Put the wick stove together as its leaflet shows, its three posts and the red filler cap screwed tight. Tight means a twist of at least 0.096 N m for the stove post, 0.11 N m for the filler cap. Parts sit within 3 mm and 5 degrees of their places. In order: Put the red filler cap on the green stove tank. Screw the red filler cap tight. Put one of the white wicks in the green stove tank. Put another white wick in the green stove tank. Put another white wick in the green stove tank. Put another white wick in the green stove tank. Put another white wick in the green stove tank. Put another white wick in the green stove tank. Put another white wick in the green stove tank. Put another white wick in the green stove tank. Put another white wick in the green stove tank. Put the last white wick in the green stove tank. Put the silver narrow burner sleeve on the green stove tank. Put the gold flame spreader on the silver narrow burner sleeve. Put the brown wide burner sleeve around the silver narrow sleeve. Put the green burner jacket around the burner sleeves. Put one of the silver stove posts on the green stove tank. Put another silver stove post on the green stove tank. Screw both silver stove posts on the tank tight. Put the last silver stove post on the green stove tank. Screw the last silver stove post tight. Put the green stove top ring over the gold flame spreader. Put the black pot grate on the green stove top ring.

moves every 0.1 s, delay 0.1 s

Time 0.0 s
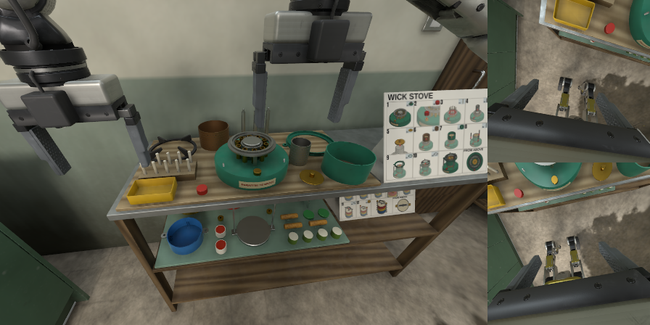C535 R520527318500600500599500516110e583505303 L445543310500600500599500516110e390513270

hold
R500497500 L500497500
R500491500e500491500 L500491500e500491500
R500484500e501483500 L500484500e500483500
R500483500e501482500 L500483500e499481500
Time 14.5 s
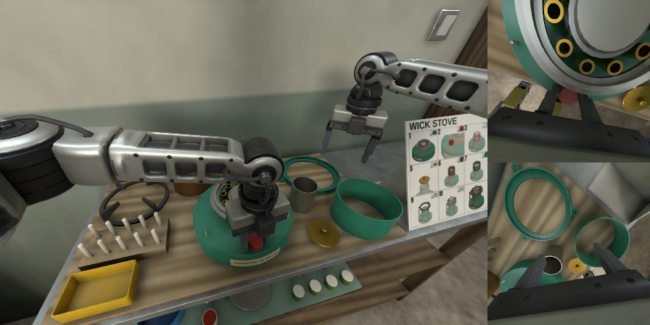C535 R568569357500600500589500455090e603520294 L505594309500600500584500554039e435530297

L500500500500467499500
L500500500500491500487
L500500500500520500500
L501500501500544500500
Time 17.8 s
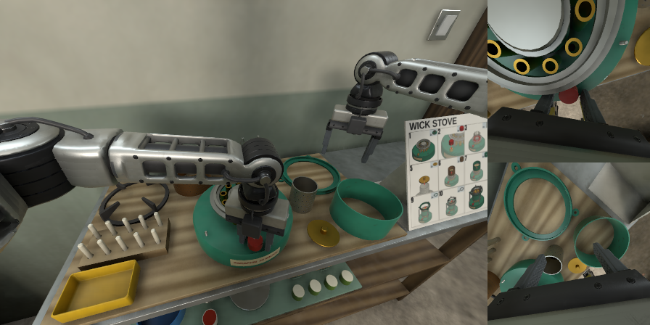C535 R568569357500600500589500455090e603520294 L506594309500600500599500485039e435530297

L500500500500444500500
L500500500500444500500
L500500500500448500500
L500500500500467500500
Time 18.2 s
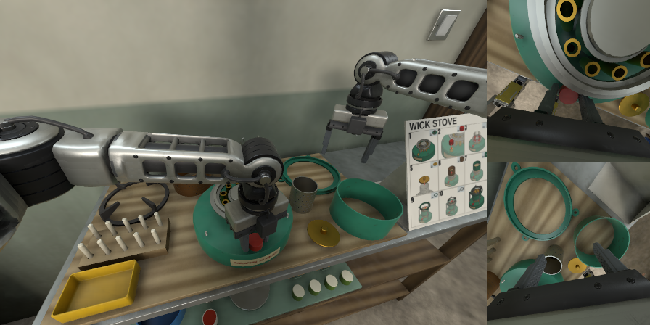C535 R568569357500600500589500455090e603520294 L505594309500600500578500562039e435530297

L500500500500491500487
L500500500500521500500
L500500500500544500500
L500500501500555500500
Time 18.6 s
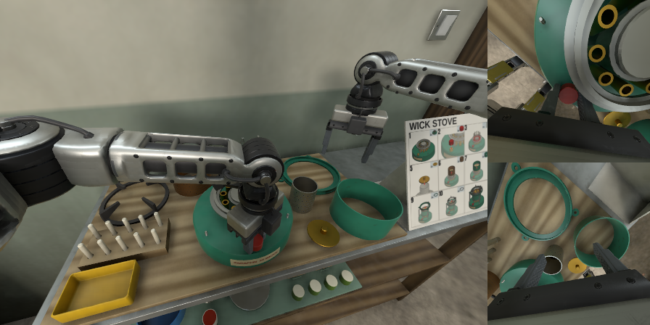C535 R568569357500600500589500455090e603520294 L505594309500600500580500560033e435530297

L500500500499556500500
L500500500499556500492
L500500500500553500500
L499500500500533500500
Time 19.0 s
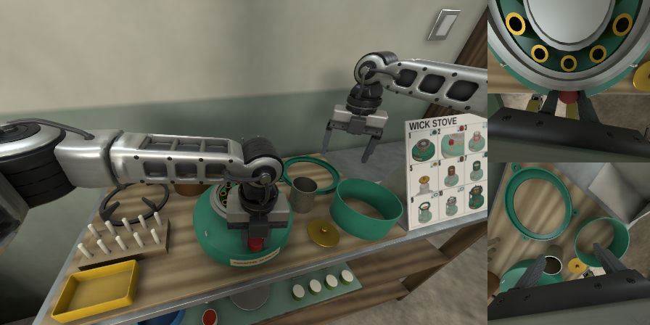C535 R568569357500600500589500455090e603520294 L506594309500600500598500482032e435531297

L499500500500507500514
L499500500500478500507
L499500500500456500500
L500500500500446500500e501495500
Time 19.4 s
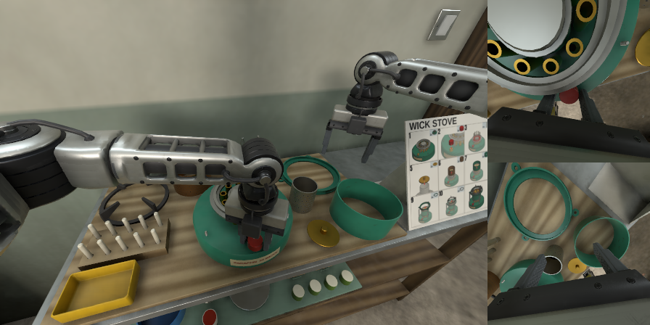C535 R568569357500600500589500455090e603520294 L505594309500600500599500485039e435531297

L501500500500445500500
L500500500500445500500
L500500500500448500500
L500500500500467500500
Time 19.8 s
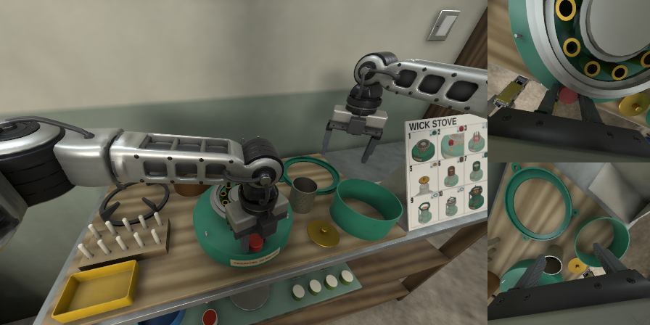C535 R568569357500600500589500455090e603520294 L505595309500600500579500562039e435530297

L500500500500491500486
L500500500500520500500
L500500501500544499500
L500500501500555500500
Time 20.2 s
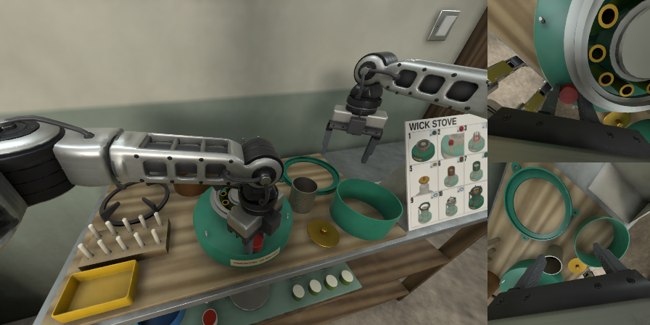C535 R568569357500600500589500455090e603520294 L505595309500600500580500560033e435530297

L500500501500556500492
L500499501500556500500
L500499500500552500500
L499500500500533500500
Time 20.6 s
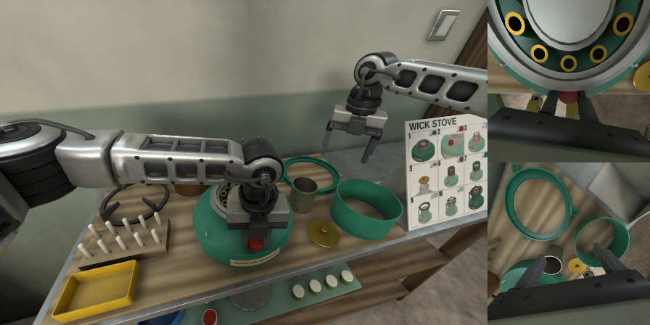C535 R568569357500600500589500455090e603520294 L506595309500600500598500482033e435531297

L499500500500508500514
L499500501500479500506
L499500501500456500500
L500500500500446500500
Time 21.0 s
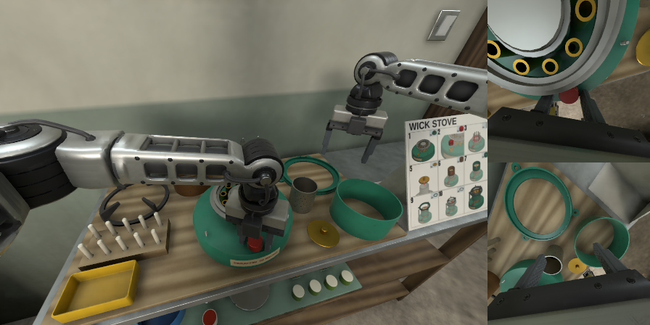C535 R568569357500600500589500455090e603520294 L505595309500600500599500485047e435531297

L500500499500444500500
L500500499500444500500
L500500500500448500500
L500500500500467500500
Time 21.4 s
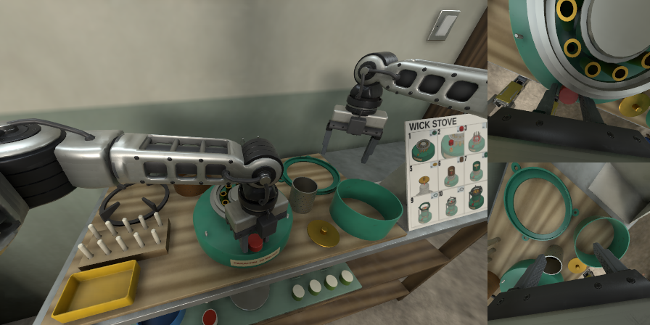C535 R568569357500600500589500455090e603520294 L505595309500600500578500562039e435531297

L500500500500491500487
L500500500500521500500
L501500501500544500500
L500500501500555500500
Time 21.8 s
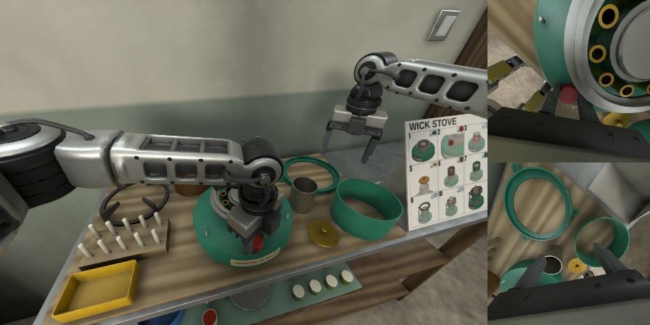C535 R568569357500600500589500455090e603520294 L505595309500600499580501560033e435531297

L500500500500556499492
L500500500500556499500
L500500500500553500500
L500500500500533500500
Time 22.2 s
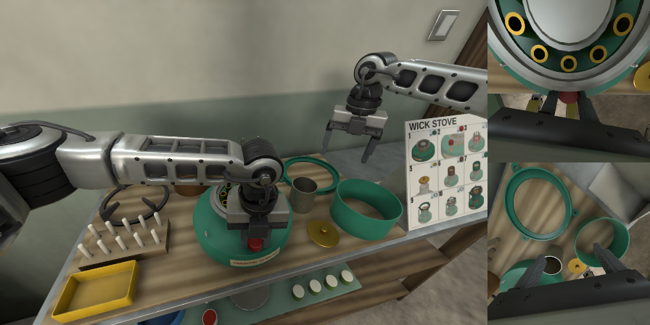C535 R568569357500600500589500455090e603520294 L506595309500600500598500482033e435532297

L499500500500507500514
L499500500500478500506e500497500
L499500501500456500500
L500500500500447499500
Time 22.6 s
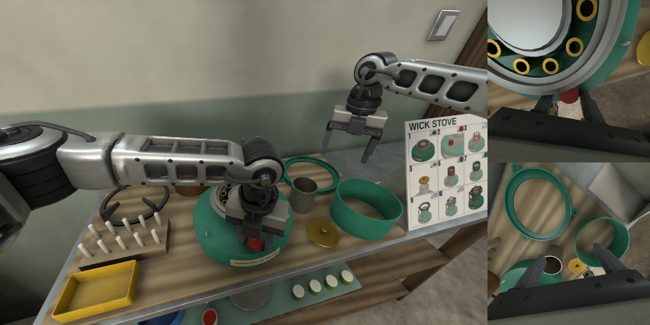C535 R568570357500600500589500455090e603520294 L505595309500600500599500486039e435531297

L500500500500445500500
L500500500500444500500
L500500500500448500500
L500500500500467500500
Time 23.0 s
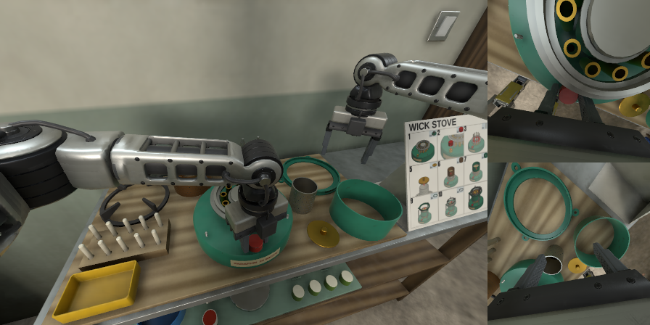C535 R568570357500600500589500455090e603521294 L505595309500600500578500562039e435531297

L500500500500491500487
L500500500500521500500
L500500500500544500500
L500500501500554500500
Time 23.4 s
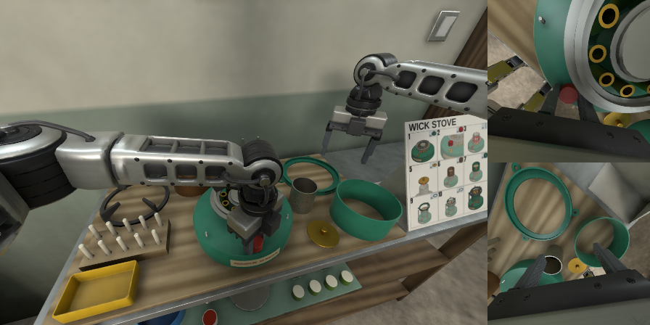C535 R568570357500600500589500455090e603521294 L505595309500600500580500560033e435532297

L500500501500556500500
L500500500500557500492
L500500500500553500500
L499500500500533500500
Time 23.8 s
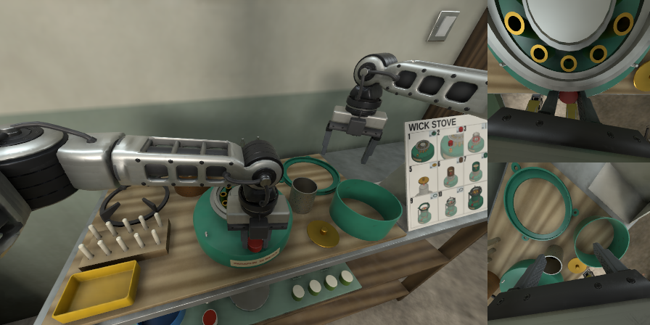C535 R568570357500600500589500455090e603521294 L506595309500600500598500481033e435532297

L499500500500512500500
hold
hold
hold
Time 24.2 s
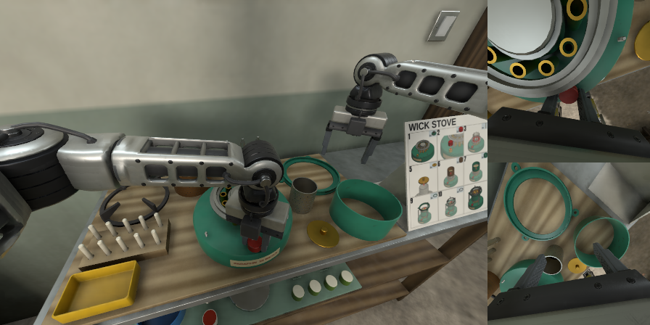C535 R568570357500600500589500455090e603521294 L506595309500600500593500462033e435532297

L499500500500495500514
L499500500500476500506
L499500500500456500500e501497500
L500500500500446500500
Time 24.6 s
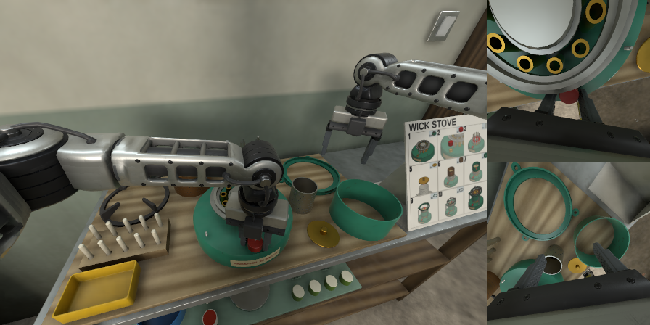C535 R568570357500600500589500455090e603520294 L505595309500600500600500495039e435531297

L501500500500444500500
L500500500500444499500
L500500500500448500500
L500500500500467500500
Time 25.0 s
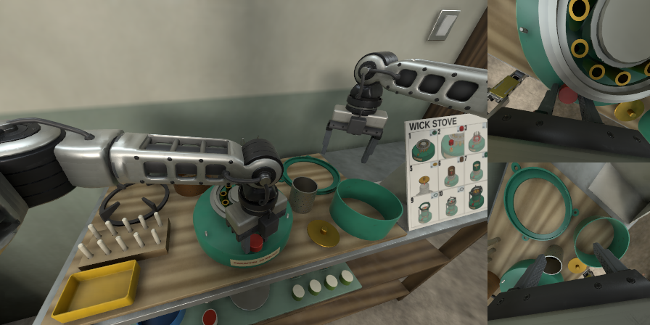C535 R568569357500600500589500455090e603520294 L505595309500600500573500569039e435531297

L500500500500491500487
L500500500500521500500
L500500501500544499500
L500500501500555500500
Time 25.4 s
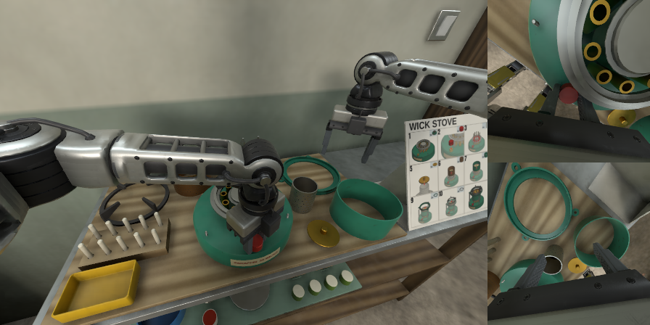C535 R568569357500600500589500455090e603520294 L505595309500600500586500551033e435531297

L500500500500556500492
L500500500500556500500
L500500500500552500500
L499500500500533500500
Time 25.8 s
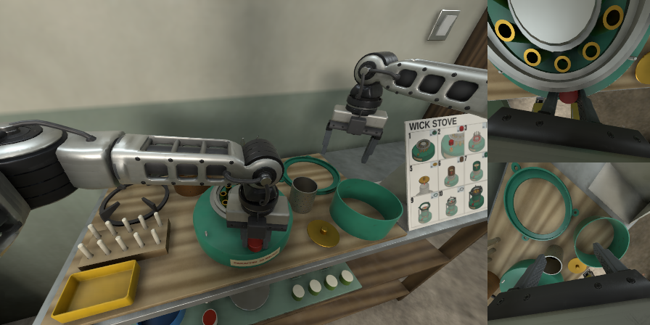C535 R568569357500600500589500455090e603520294 L506595309500600500596500473033e435531297

L499500500500508500514
L499500500500479500506
L499500501500456500500
L500500501500446500500
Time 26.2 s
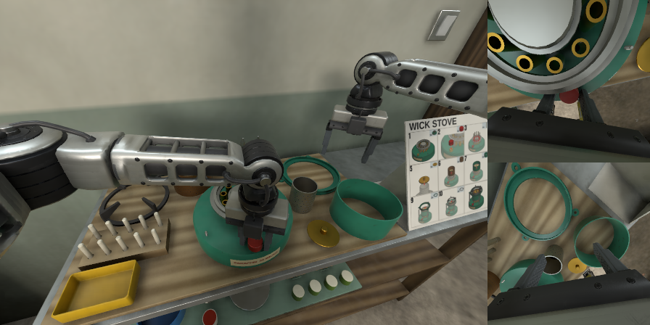C535 R568569357500600500589500455090e603520294 L505595309500600500600500495039e435532297

L500500500500444500500e501495500
L500500500500445500500
L500500499500448500500
L500500500500467500500
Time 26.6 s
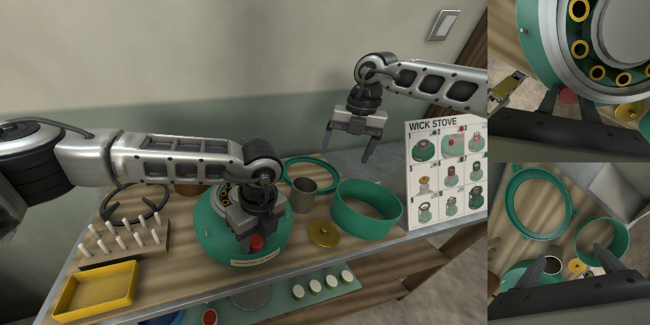C535 R568569357500600500589500455090e603520294 L505595309500600500573500569039e435530297

L500500500500491500485
L500500500500521500500
L501500501500544500500
L500500500500554500500
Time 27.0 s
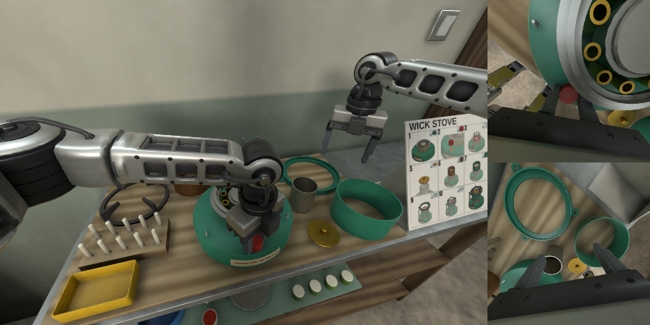C535 R568569357500600500589500455090e603520294 L505595309500600500586501551033e435530297

L500500500500556499500
L500500500500557500500
L500500499500554500500
L499500499500536500500
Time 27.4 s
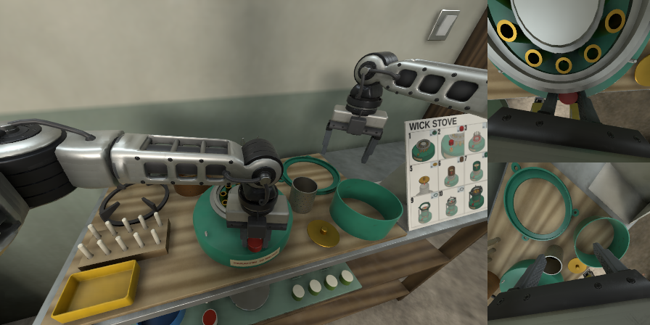C535 R568569357500600500589500455090e603520294 L506595309500600500597500475034e435531297

L499500500
hold
L499500500500502500500
hold
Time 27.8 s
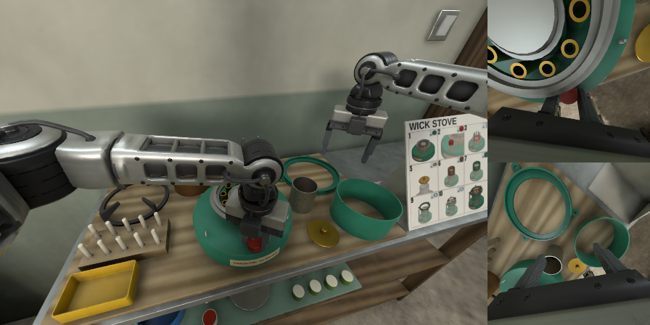C535 R568569357500600500589500455090e603520294 L506595309500600500593500463033e435531297

hold
L499500500500501500514
L499500500500501500506
hold
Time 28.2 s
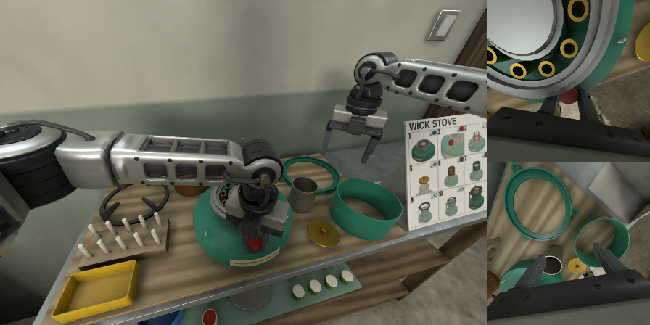C535 R568569357500600500589500455090e603520294 L506595309500600500593500462039e435531297

hold
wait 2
L500498500
L500488500
L500475501
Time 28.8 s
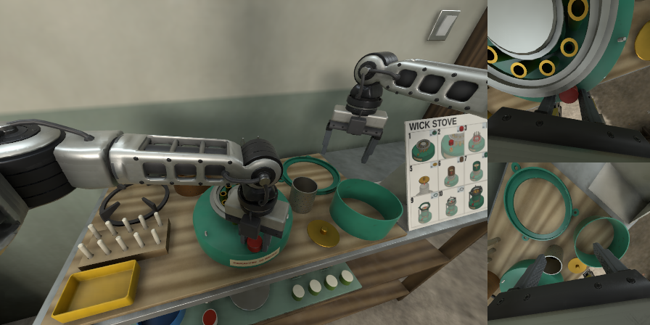C535 R568569357500600500589500455090e603520294 L505593308500600500593500462039e435530296

L501462501
L499456501500499500500
L491462502500494500500
L481473505500487501500
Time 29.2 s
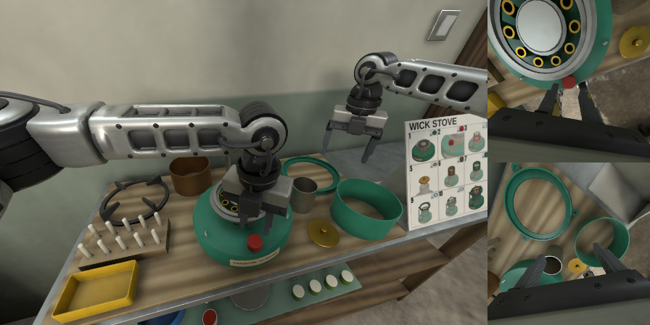C535 R568569357500600500589500455090e603520294 L504577309500600500594500466039e433522295

L467486510500477500500
L457496513500470500500
L451504514500466500500
L451509514499466500487
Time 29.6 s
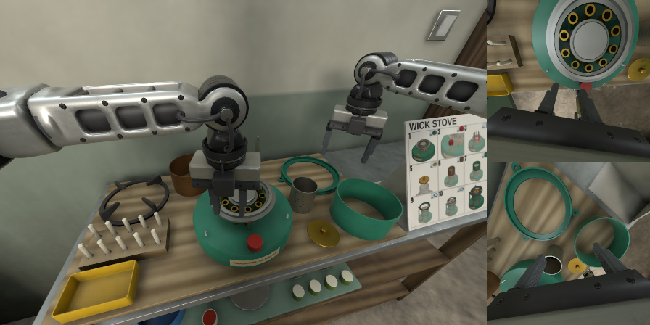C535 R568569357500600500589500455090e603520294 L487574314500600501600500506039e418520292

L452512514499466500500e464502484
L452513515500466501500
L452513514500467501500
L452514514500467500500
